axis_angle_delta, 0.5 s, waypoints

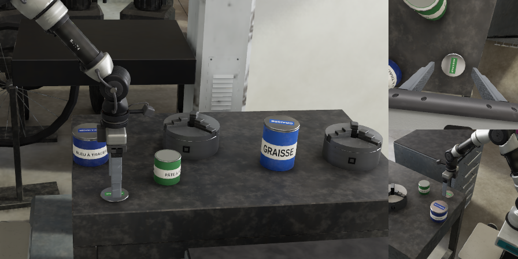R 511 -70 43, 0 0 -100, 0 -100 0, 100. Camera 417 -1531 900, 18 88 -43, 98 -17 6

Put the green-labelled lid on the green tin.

position: 0.0 0.0 -3.0; rotation: -0.64 -0.76 -0.13 0.1
